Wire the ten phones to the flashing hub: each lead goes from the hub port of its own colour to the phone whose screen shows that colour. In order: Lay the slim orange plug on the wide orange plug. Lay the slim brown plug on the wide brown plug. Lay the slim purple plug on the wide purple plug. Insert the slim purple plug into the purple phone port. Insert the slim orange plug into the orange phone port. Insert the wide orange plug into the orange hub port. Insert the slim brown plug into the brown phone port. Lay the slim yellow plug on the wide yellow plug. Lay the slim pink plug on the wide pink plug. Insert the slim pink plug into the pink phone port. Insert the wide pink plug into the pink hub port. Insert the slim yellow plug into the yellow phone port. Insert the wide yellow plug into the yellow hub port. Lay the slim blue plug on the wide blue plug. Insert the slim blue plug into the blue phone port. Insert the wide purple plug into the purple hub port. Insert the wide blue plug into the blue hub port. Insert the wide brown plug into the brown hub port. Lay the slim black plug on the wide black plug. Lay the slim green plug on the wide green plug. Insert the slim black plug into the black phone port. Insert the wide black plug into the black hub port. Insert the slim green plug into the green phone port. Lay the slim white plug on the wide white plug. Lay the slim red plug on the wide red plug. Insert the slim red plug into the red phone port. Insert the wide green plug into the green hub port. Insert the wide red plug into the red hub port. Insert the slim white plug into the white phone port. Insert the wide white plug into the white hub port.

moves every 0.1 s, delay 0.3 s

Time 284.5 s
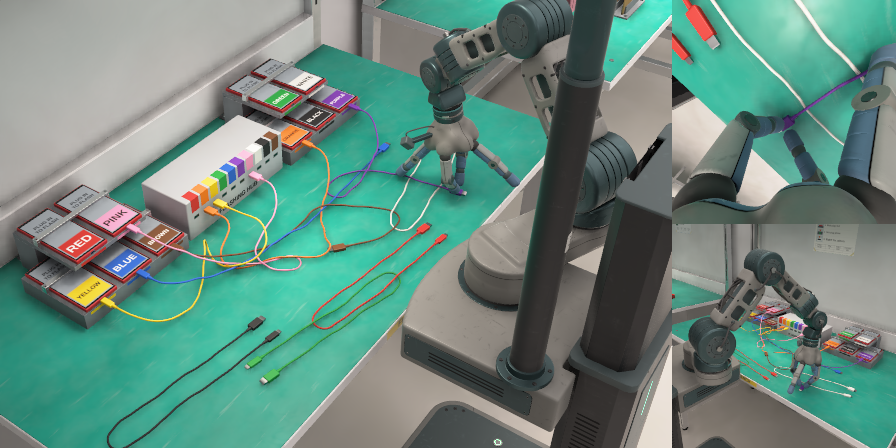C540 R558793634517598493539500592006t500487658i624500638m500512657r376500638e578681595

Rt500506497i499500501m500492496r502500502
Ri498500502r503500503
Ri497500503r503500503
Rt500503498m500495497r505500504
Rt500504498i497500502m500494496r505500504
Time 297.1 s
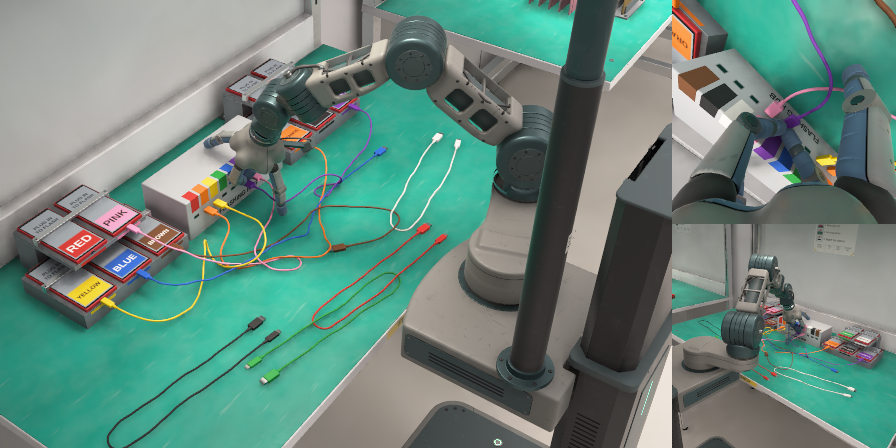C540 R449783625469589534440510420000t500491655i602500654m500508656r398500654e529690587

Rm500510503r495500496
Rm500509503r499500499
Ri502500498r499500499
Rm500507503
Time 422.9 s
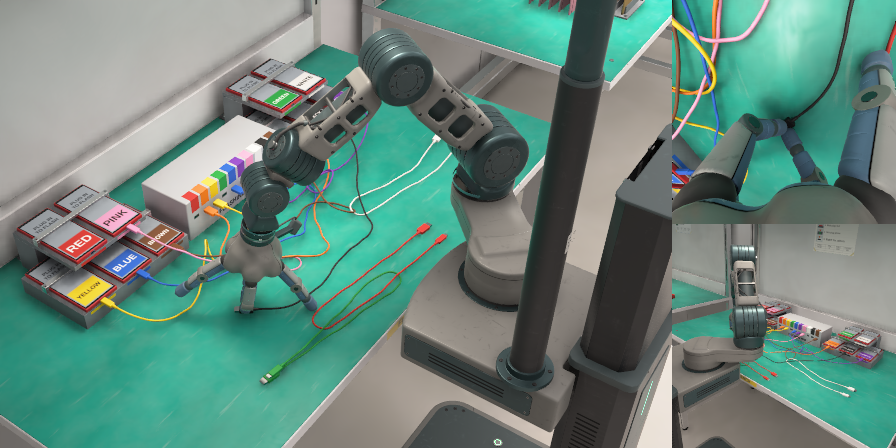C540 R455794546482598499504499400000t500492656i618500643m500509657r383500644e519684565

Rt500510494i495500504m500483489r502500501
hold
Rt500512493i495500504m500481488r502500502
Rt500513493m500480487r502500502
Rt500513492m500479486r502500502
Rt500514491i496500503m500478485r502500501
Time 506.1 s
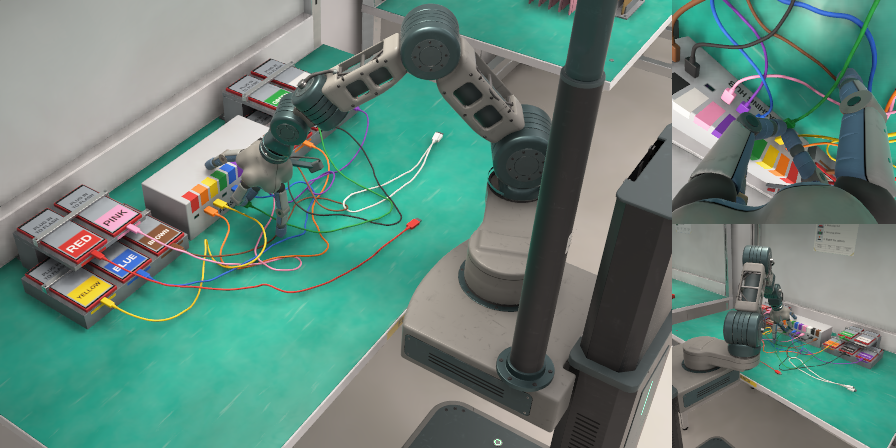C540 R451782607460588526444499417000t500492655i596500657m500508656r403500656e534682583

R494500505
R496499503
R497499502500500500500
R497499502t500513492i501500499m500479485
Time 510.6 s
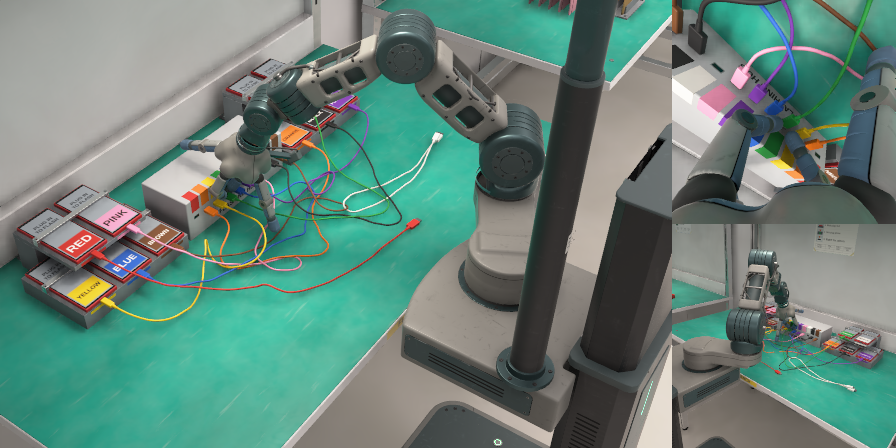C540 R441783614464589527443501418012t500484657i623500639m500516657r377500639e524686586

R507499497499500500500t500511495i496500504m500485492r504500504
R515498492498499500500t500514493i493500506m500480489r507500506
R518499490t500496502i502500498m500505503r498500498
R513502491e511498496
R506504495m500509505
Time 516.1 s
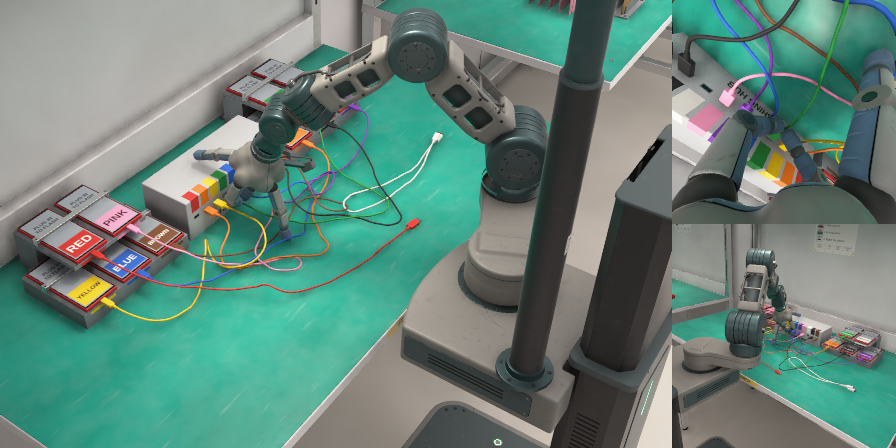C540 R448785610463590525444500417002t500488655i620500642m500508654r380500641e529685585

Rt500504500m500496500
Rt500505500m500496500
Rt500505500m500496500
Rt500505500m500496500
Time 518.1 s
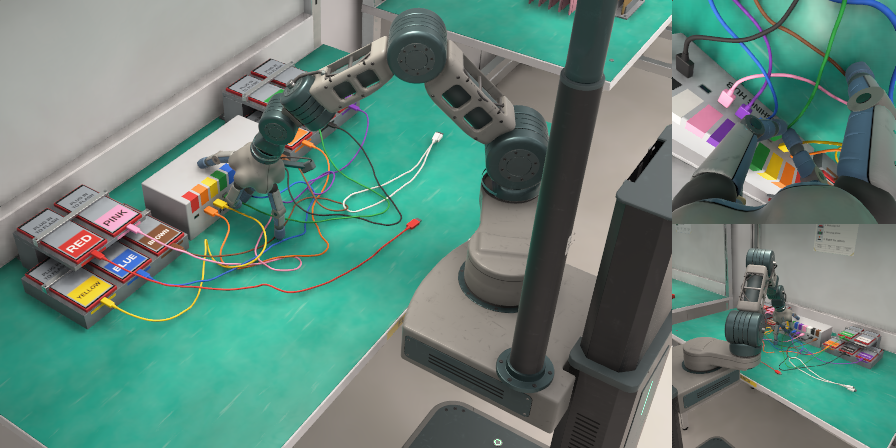C540 R448786610464590525444500417000t500493657i605500652m500509658r394500651e529685585

R489501507t500523485m500466475r506500503
R490501507t500521486i499500501m500468477
R490502508t500519488i501500500m500471480r505500503
Rt500520487i502500499m500470479r504500502
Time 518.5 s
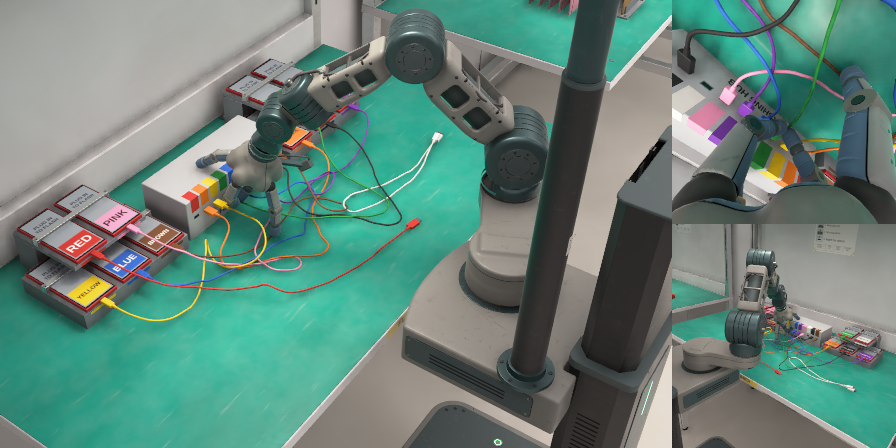C540 R446786611464590525444500417000t500493657i599500655m500509658r396500652e527686585

hold
Rt500521486m500468477
Ri501500499r503500502
R492501506t500515490i507500496m500476484r498500499
R493500505t500502496i515500491m500493494r493500496
R495500504t500493500i520500487m500505500r484500489
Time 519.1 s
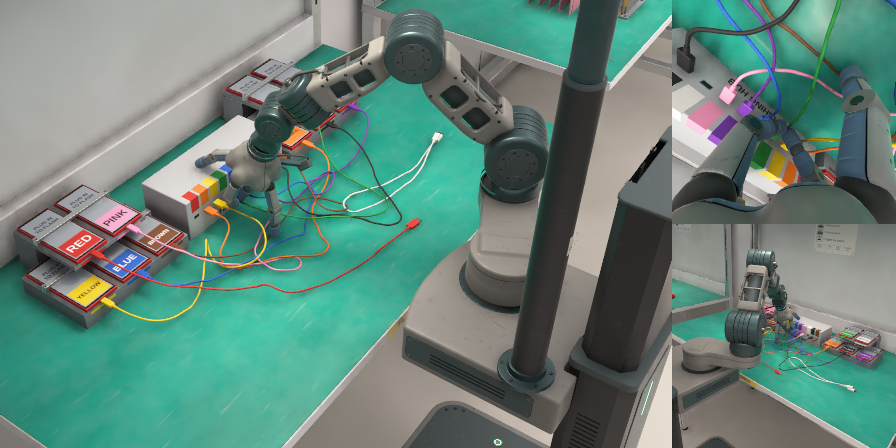C540 R446786611464590525444500417000t500493657i600500655m500509658r396500652e527686585

R497499503t500492501i517500488m500507501
R500498501t500492502i511500491m500508502r489500491
R501496499t500494502m500508502r493500494
R503487499t500494502
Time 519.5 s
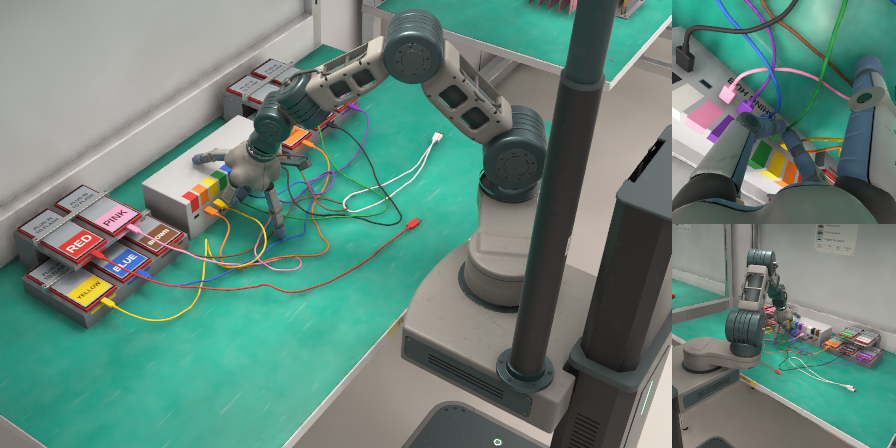C540 R446786611464590524444500417000t500490656i613500647m500510656r389500648e527686585

R505476497499500499500t500488502m500513502
R511471493494500492500t500492500m500509500
R515472490490500485500t500497500m500504500
R513480491489500484500t500501499
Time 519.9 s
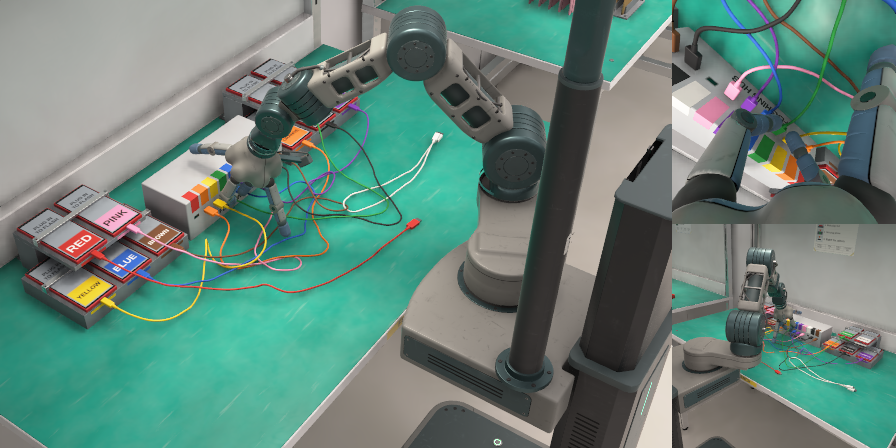C540 R446783611464590525444500417014t500483658i623500639m500516657r377500639e529684585

R510489492491500487500m500499500
R506496496495500492500m500499500
hold
R500500500499500499500
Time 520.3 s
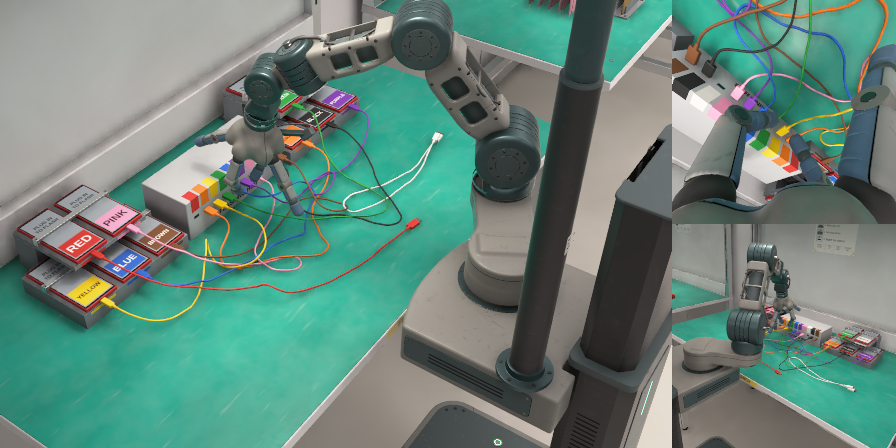C540 R452772607479597514443500418028t500477658i624500638m500524658r376500638e531680586

hold
hold
R512501501500507500500t500505501m500494500
R525502502500514500500t500510501
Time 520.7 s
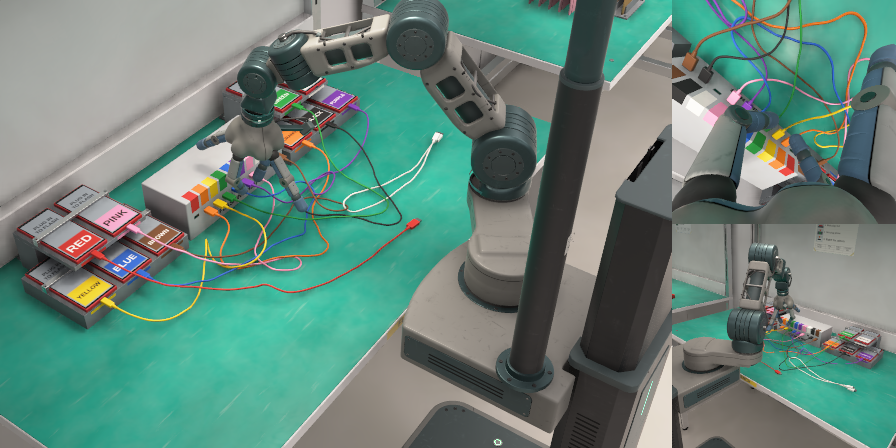C540 R454771606486598510443500417026t500477657i624500638m500523658r376500638e529680587

R539502502500521500500t500505500m500494500
R547503503500527500500t500505499m500494499e534490495
R554504504500531500500t500504498m500494498r501500501e537491494
R556504504500532500500t500512494i498500502m500485491r505500504e537491494
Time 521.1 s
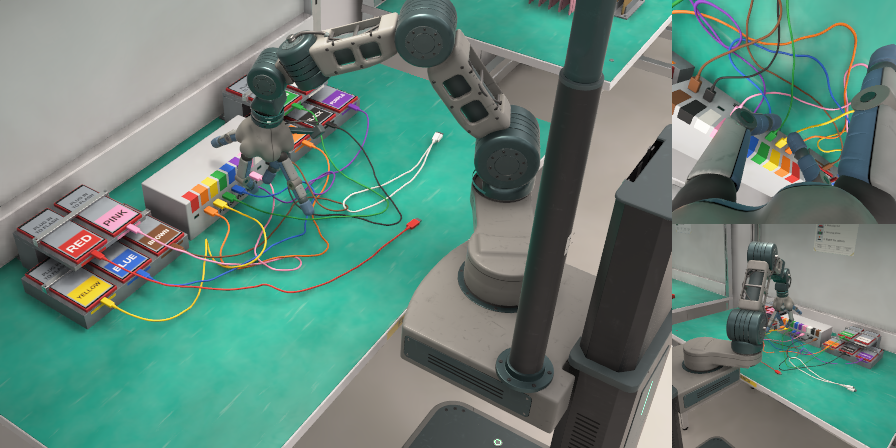C540 R461772606487598512433500426015t500484658i624500638m500518658r376500638e532679587

R556503504500532500500t500503498i500500499m500495497r501500501e535490494
R555504504500531499500t500507496i498500502m500487493r504500504e533492494
R556504504500531499500t500507496i493500506m500487493r507500505
R557505504500532499500t500501500m500497499
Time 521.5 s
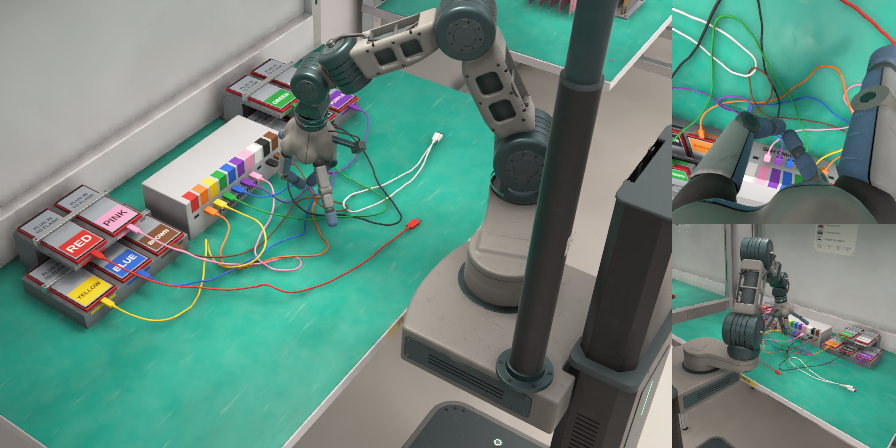C540 R484773608492598516407499463000t500492654i623500639m500508654r378500640e548675585

R556504504500532499500t500497502i493500506m500504502r507500505
R555504504499532499500t500494503i506500495m500508504r492500494
R556504504499532499500t500498501i506500495m500502502r493500495
R554504504500531499500t500506497i504500497m500491496r498500499
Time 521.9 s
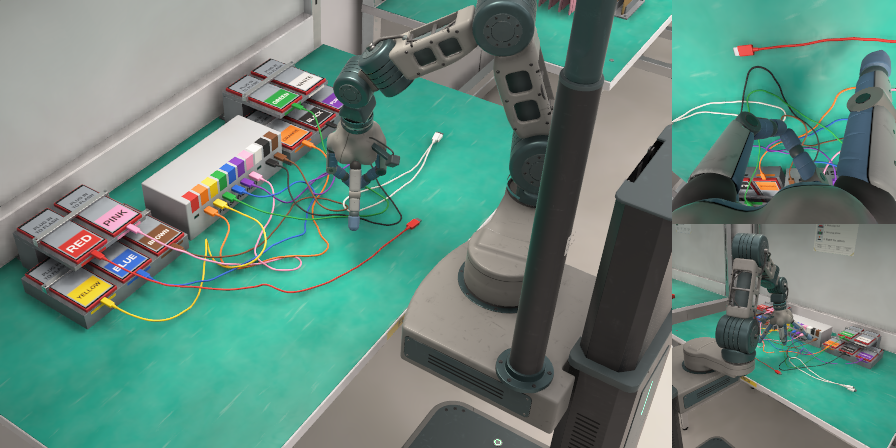C540 R508775611501598518400499510000t500491655i617500644m500507654r385500645e562671582

R544503503500525500500t500513492i497500503m500481488r506500505
R532502503500518500500t500498501i503500497m500503501r497500497
R520501502500512499500t500495503m500507504
R511501501500507499500i504500496
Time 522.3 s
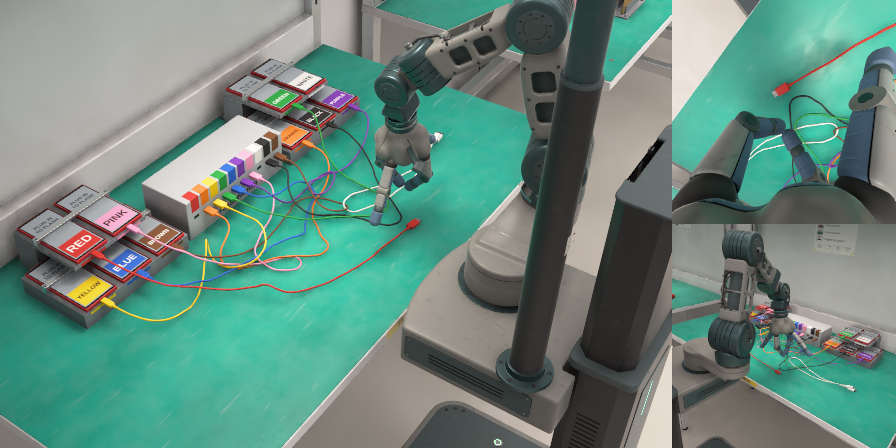C540 R529777612508598516413500549000t500490656i621500641m500509655r379500641e576669579

R505501501
hold
R500500500500500500500
hold
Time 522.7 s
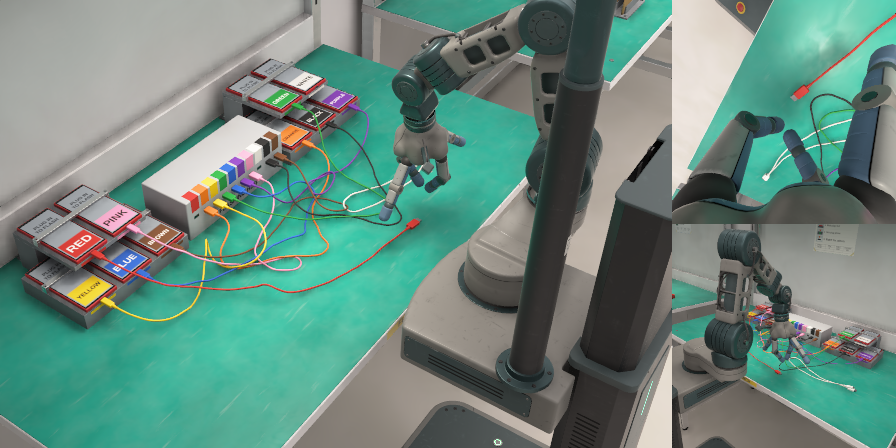C540 R539777613512598514424500565005t500488657i624500639m500512657r377500639e581668578

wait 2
R494509492
R488518485499501500500
R486528484
R489534487500501500500e471511506
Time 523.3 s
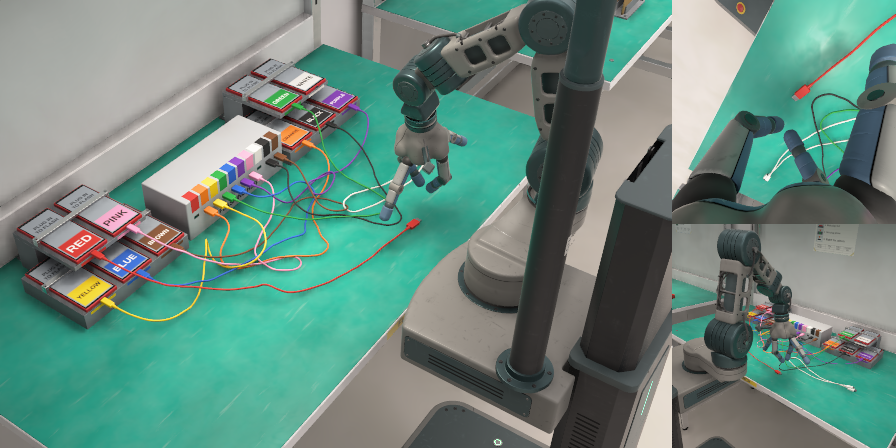C540 R539777613512598514425500566007t500487657i624500638m500513658r376500638e581668578

R494530493e477511504
R498520497
R500511499
R501506500
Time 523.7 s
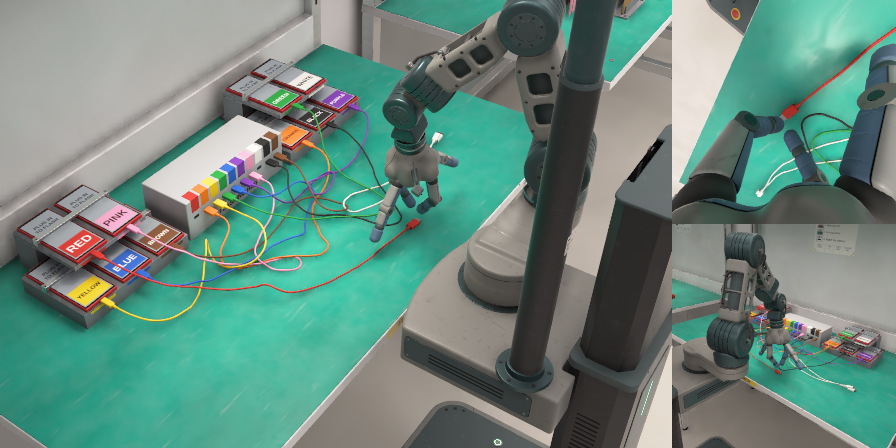C540 R535787608512598513425500566007t500487657i624500638m500513658r376500638e571671580

R500502500
R500501500
hold
Rt500501500m500499500
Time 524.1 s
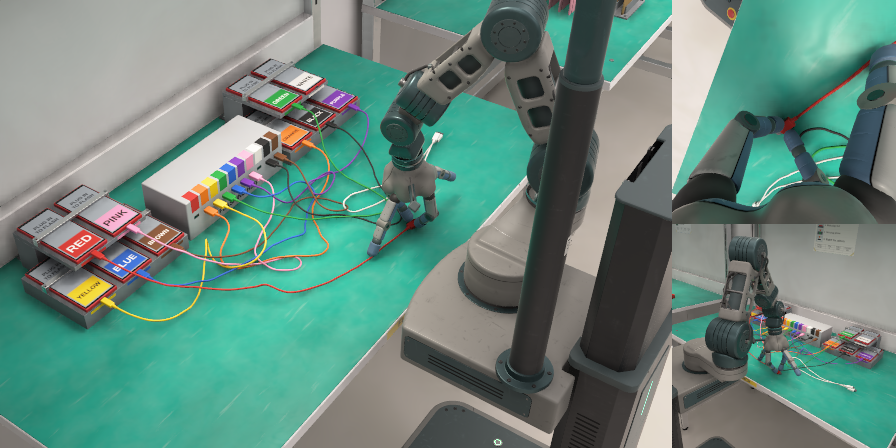C540 R534795607512598514426500567007t500487657i624500638m500513658r376500638e567673581

Rt500505498i498500502m500492496r502500502
Ri497500503r504500503
Ri496500503m500492496r504500504
Rt500503498i495500505m500494497r504500504
R500501500500500499500t500503498i494500505m500493496r504500503
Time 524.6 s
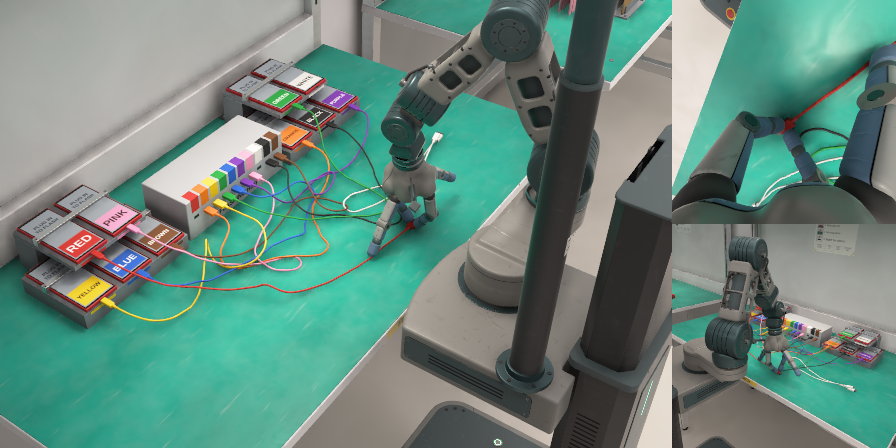C540 R534795607512598513426500567002t500489657i624500638m500510656r377500639e567673581

Rt500504498m500492496r502500502
Rm500491496r501500501
Rt500505497i493500505m500490495r503500502
Rt500506497m500489494r501500500
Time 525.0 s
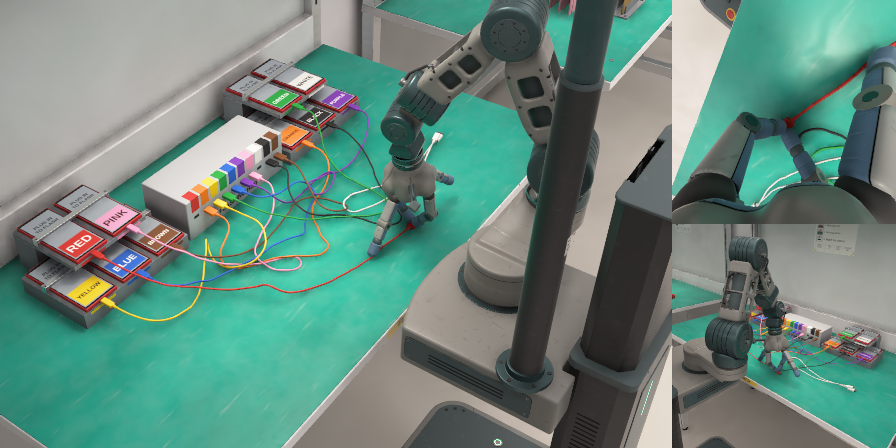C540 R534795606512598513425500567000t500491655i622500640m500508655r382500644e567673581

Rt500508496i494500505m500488493
Ri496500503m500487492r503500502
Rt500509495m500486491
Rt500510494i495500504m500484490
Rt500511494i496500503m500483489r503500502
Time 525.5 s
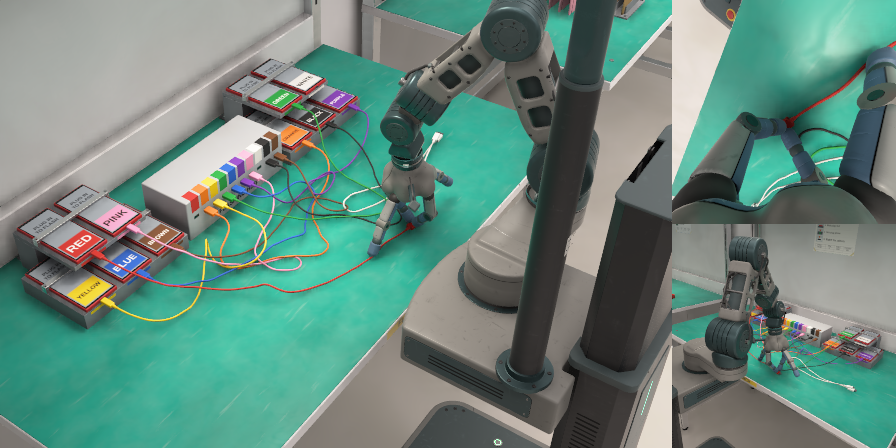C540 R534795606512598513425500567000t500491656i621500640m500507656r384500645e567673581

hold
Rt500512493m500481488r502500502
Rt500513492m500480486r502500502
hold
Rt500514491m500478485
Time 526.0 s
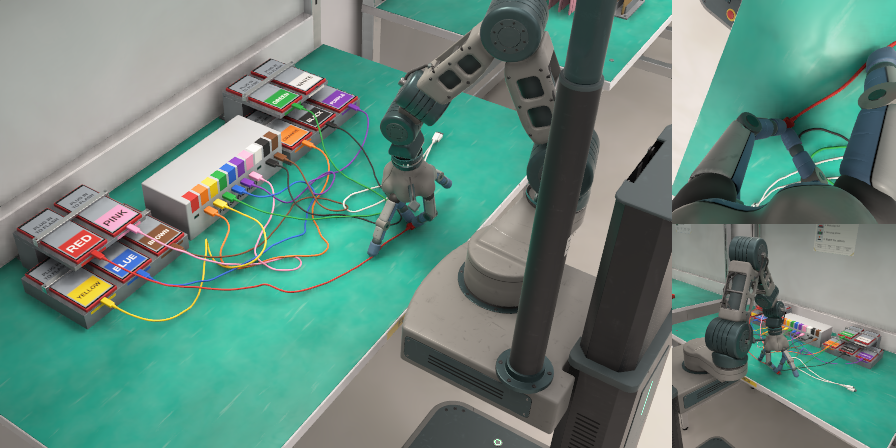C540 R534795606512598513426500567000t500491656i622500640m500508656r388500647e566673581

R500495501t500515491m500477484
R497483500500498499500t500516490m500476483
R484476499500492500500i496500504m500475482r501500500
R466478497501484500500i495500504r503500502
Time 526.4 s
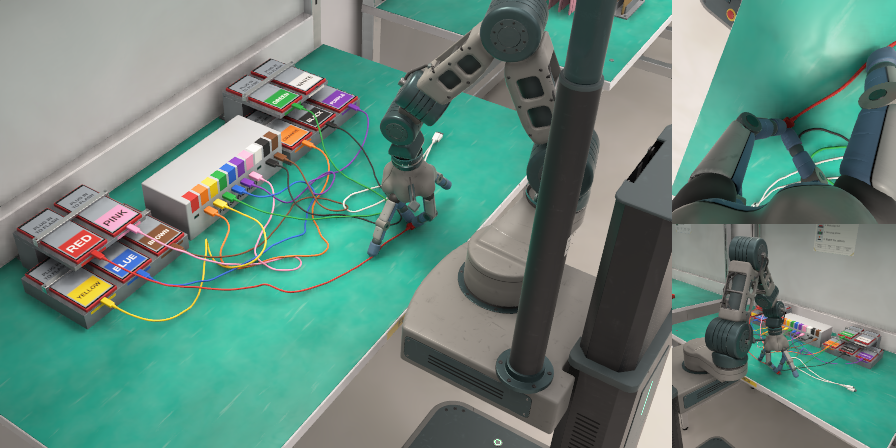C540 R534794606512598513426500567000t500491656i621500640m500508656r390500649e566673581

R451483497501478500500t500518488i493500505m500473480r505500503
R444486496500474500500i493500505m500472479r506500503
R442488495500473500500t500519487i493500504m500471478r503500502
R442489495500473500500t500520487i495500504m500470477r503500501
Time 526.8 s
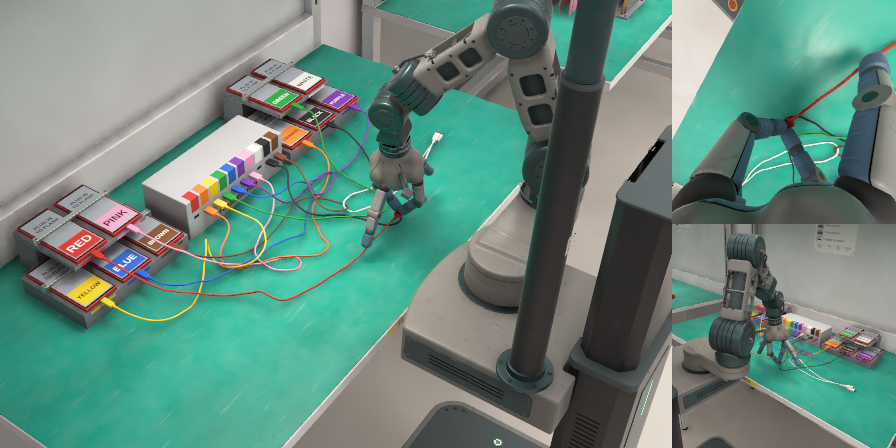C540 R527786606510598515418500557000t500491656i616500644m500508656r391500650e568671580

R442489495500473500500t500520486i495500503m500469476
R442489496500473500500t500521486i496500503m500469475
R442488496501473501500t500522485i495500503m500468474
R442489495501473501500t500522484m500467472e468509500
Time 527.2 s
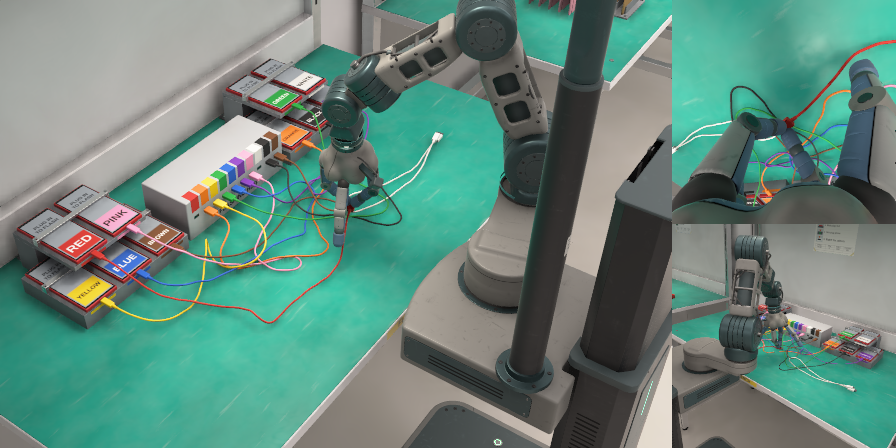C540 R499780603504598517401501517000t500491656i608500650m500508656r397500653e555673582

R443489495500473501500e467512501
R443488496500473501500t500524483i498500501m500465470r501500501e467511501
R442488497500473501500e465513502
R442489496500473501500t500525482i498500501m500464468r502500501
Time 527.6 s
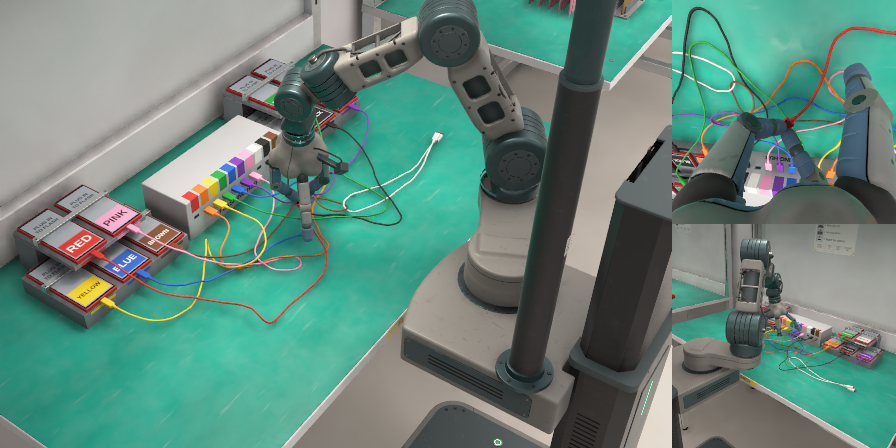C540 R477776601497598518402501481000t500491656i604500653m500508656r398500653e541676582

R443490496500473501500t500525481i498500501m500463467r502500501
R443489496501473501500t500526481i498500501m500462466r502500501
R447491499501477501500t500526480i498500501m500461465r502500501
R455496503500483501500t500527480i498500501m500461464
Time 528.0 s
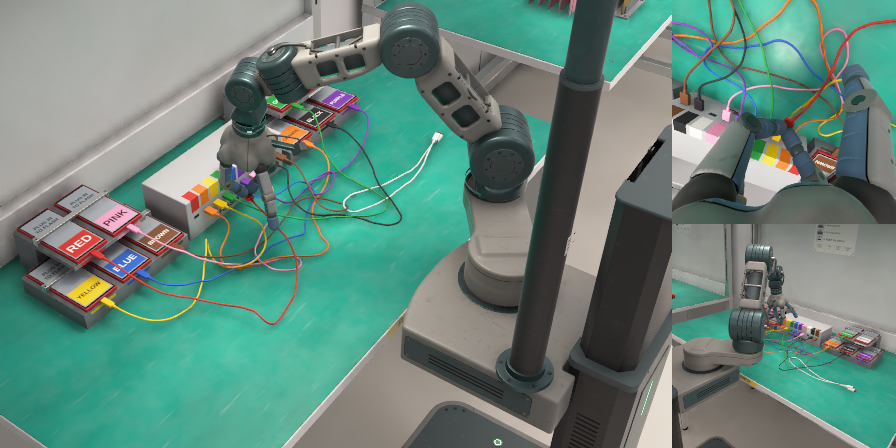C540 R452771599491598515417500444000t500491656i602500654m500508656r399500654e525682583

R466501507500489501500
R478503508
R487504507t500527479i498500501r502500501
R494503505t500523484i497500501m500465471r503500502
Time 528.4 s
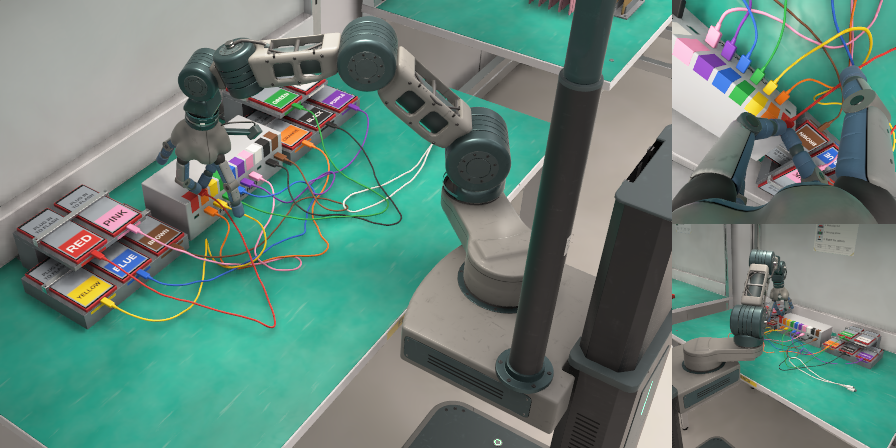C540 R428768599486598510441500419000t500491655i600500655m500508656r401500655e509688583

R497501503t500518488i494500503m500472479r507500503
R499500501t500513492i494500503m500479486
Rt500512493i498500501m500481487r502500501
Ri501500499r498500499
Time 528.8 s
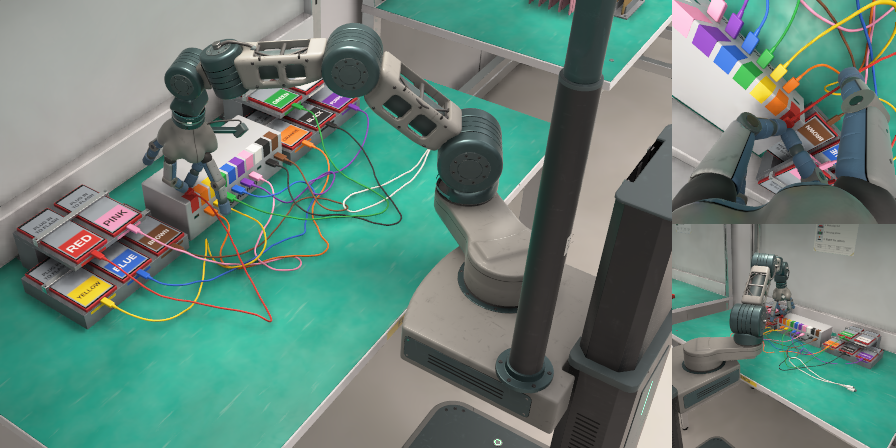C540 R423769601485598510443500418000t500491655i597500656m500508656r403500656e503692584

hold
R501502500i503500499r497500499
R501507500
R501508500502499503500
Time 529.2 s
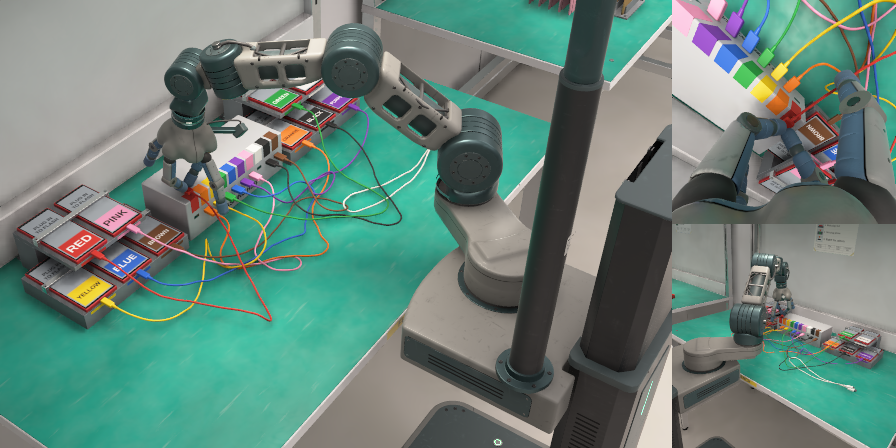C540 R423769601485598510443500418000t500491656i594500657m500508656r406500657e502692584

R501505499506499508500
R503503498508500512500t500513492m500479486r500500499
R503504498509500513500t500516490i500500499m500475482
R504504498509500513500t500519487m500471477
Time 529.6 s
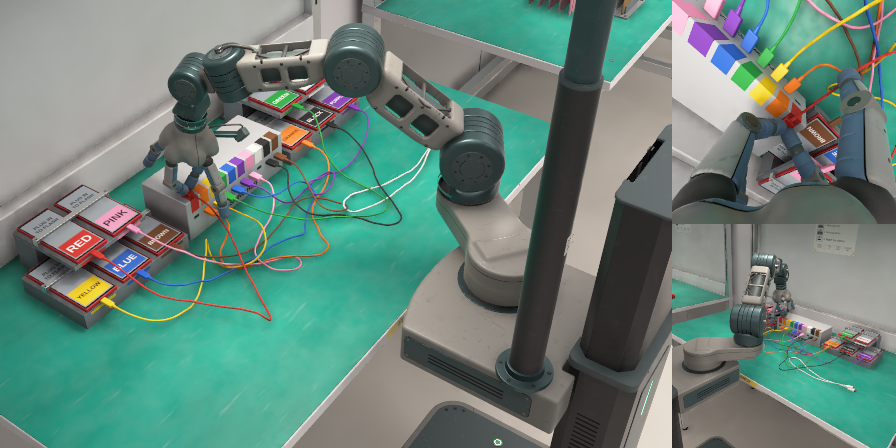C540 R423771601482598512444500417000t500491656i597500656m500508656r403500656e503692584

R504505498509500512500t500522485m500467473r499500500e519497491
R503505498507500509500t500525482m500464468e514501493
R502504499504500504500t500527479m500461463
R501504500501500501500
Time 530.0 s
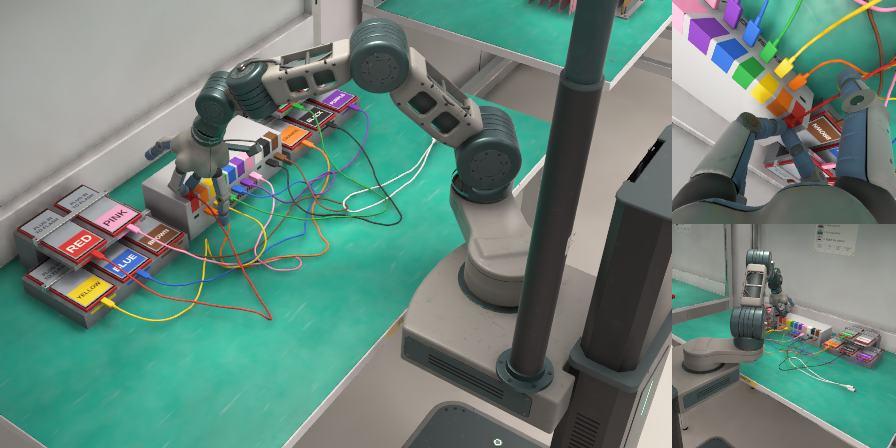C540 R424771601463590524444499417000t500491656i597500656m500508656r403500656e513688581

hold
Rm500461464
hold
hold
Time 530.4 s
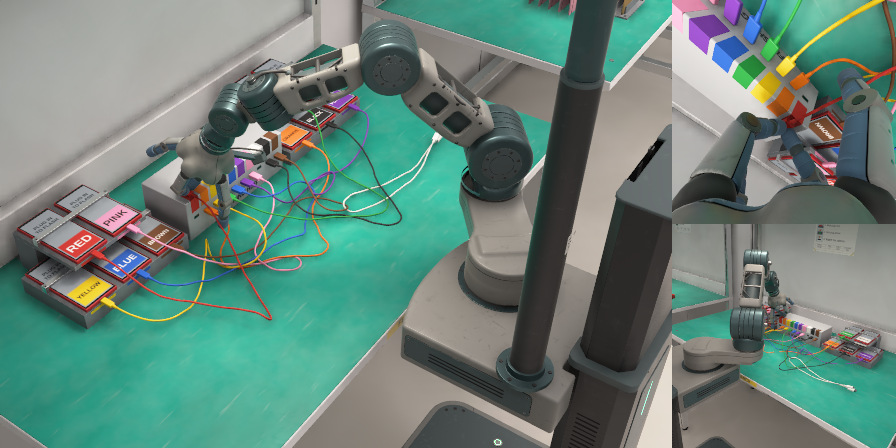C540 R424771601457586529444500417000t500491655i597500655m500508656r402500656e517687579

R507497495
R515491490
R524492482500500499500
R531500477
R530512478498500498500t500525481i500500501m500463467r501500500
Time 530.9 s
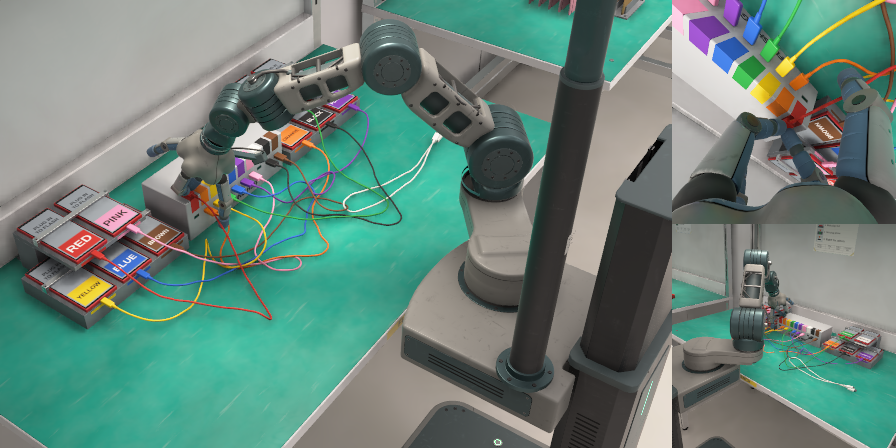C540 R425771600458586529444500417000t500491655i597500655m500508656r402500656e518687578

R525520483498500497500t500523484m500466472
R513526491t500520486i499500501m500470476r501500500
R503526497499500499500t500518489m500473480
R499520500
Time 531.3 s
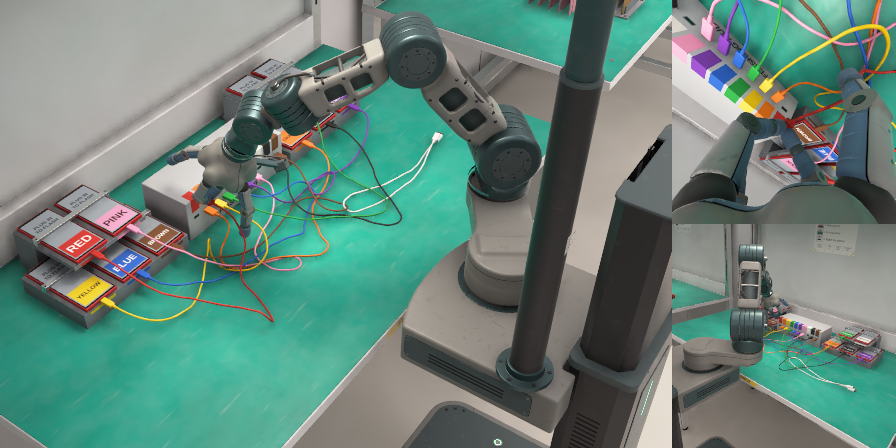C540 R437771592459587528444500417000t500491655i597500656m500508656r403500656e527682575

R499512501i500500499
R500506500
hold
hold
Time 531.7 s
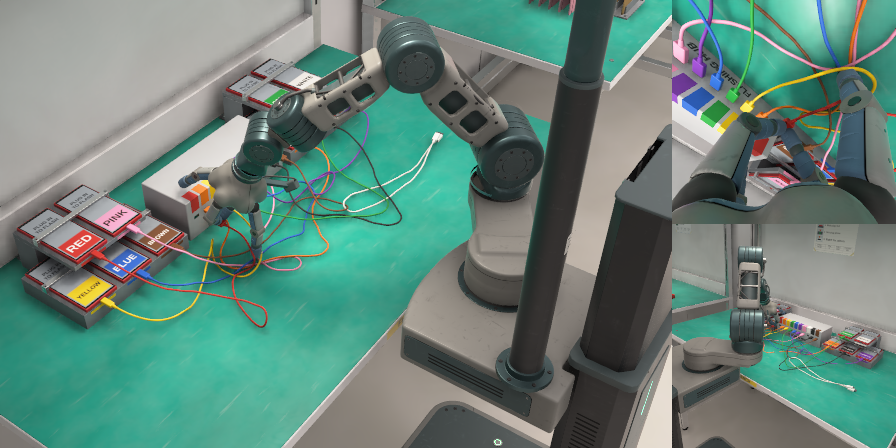C540 R440781590460588527444500417000t500491656i596500656m500508656r404500656e525684574

hold
hold
R490502508498500499500t500518488i501500500m500472479r499500500
R482503514496499498500
R482503514496499498500
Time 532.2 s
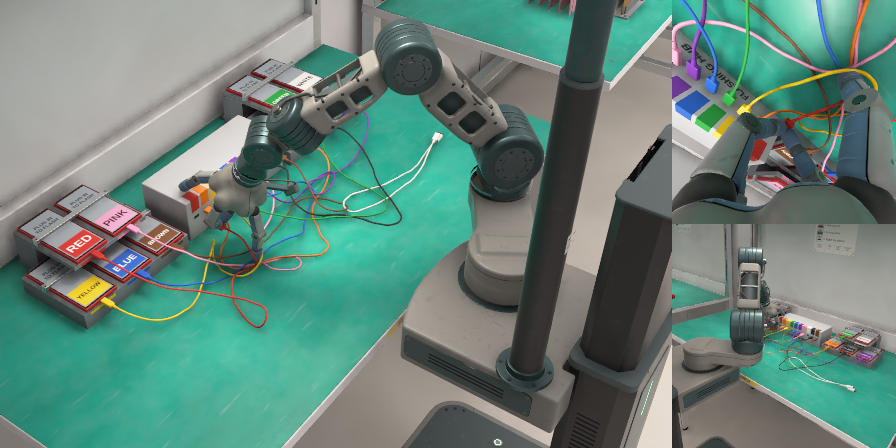C540 R440782590460588526444500417000t500491656i596500656m500508656r404500656e524685574

R488501508
R493500505
R495500504e497504502
R497500502t500520487m500470477e500504500
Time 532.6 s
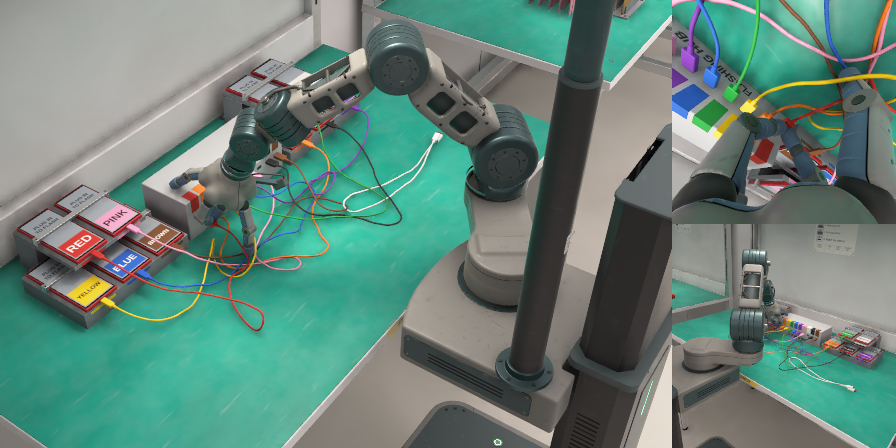C540 R434784594463590522444498417000t500491656i598500655m500508656r403500656e520687578

Rt500521485m500468474
Rt500524482m500464469
R499500501t500527480m500461465
Rt500528479m500459462
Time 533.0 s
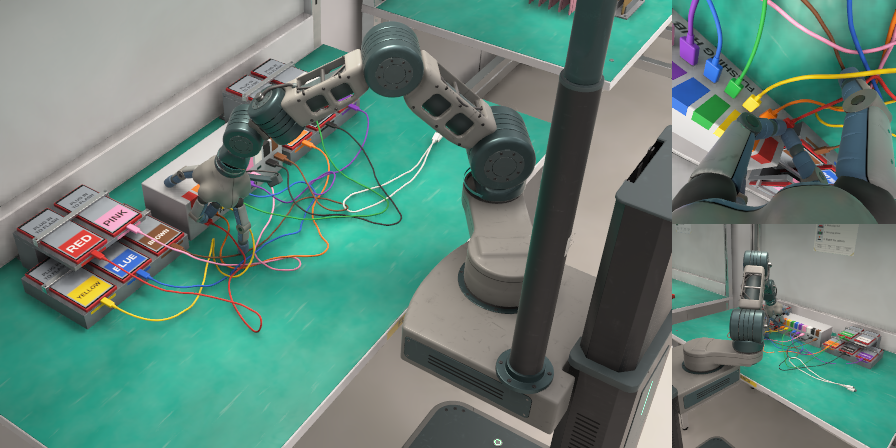C540 R432784595463590522445497417000t500491656i598500655m500508656r402500656e518688579

R498500502
R496499503
R495499504
R495499504
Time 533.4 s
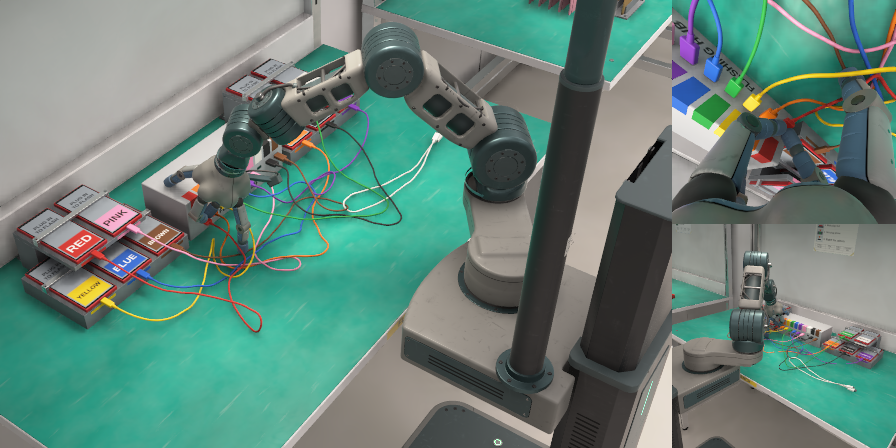C540 R432783595462590522445497417000t500492655i598500655m500508656r403500656e518689579

R495499504
hold
hold
R494499505
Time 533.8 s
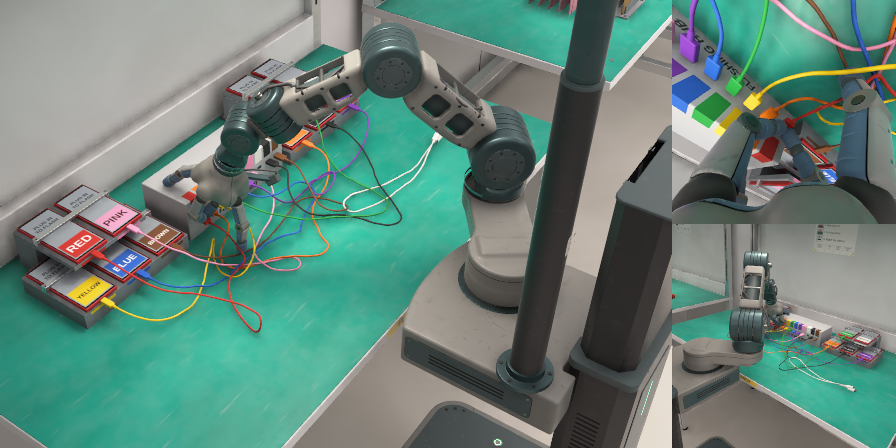C540 R432783595463590522445497417000t500492655i598500655m500508656r403500656e518689579

R493499506
R491500507
R490500508
hold
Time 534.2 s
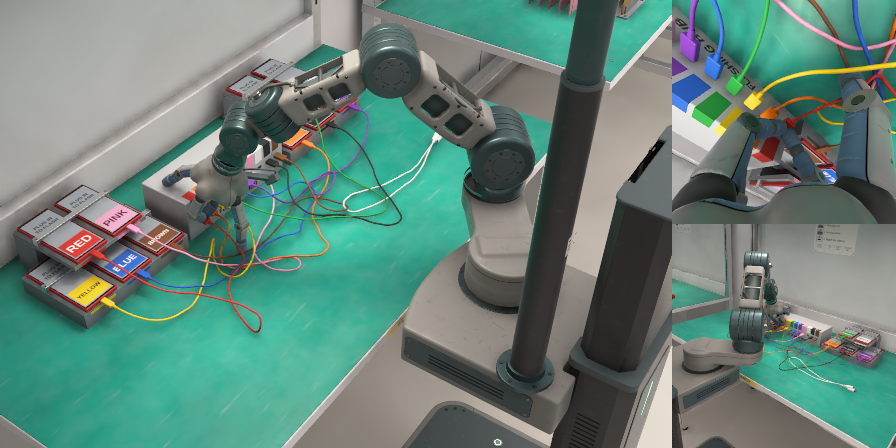C540 R431783595464591521445498417000t500492655i598500655m500508656r403500656e517689579

R497500503
hold
hold
hold
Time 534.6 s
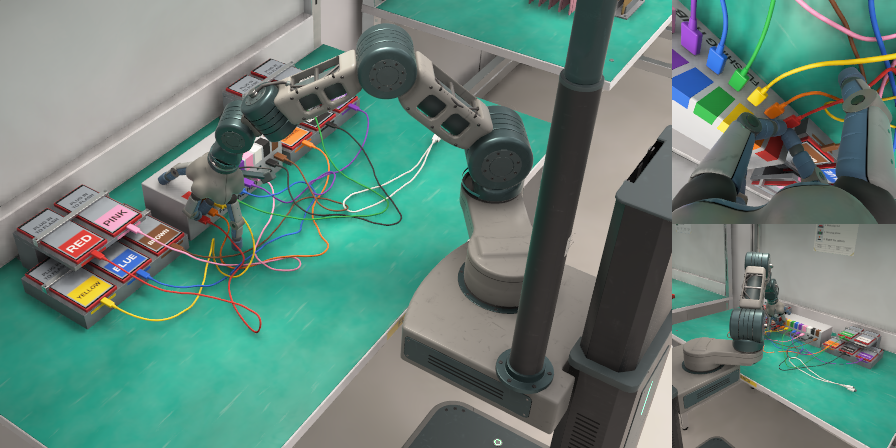C540 R429783597463590522445497417000t500492655i598500655m500508656r403500656e516690580

R500500500500500500500
hold
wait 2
Rm500459462
R499500501t500521484i506500498m500467472r494500497
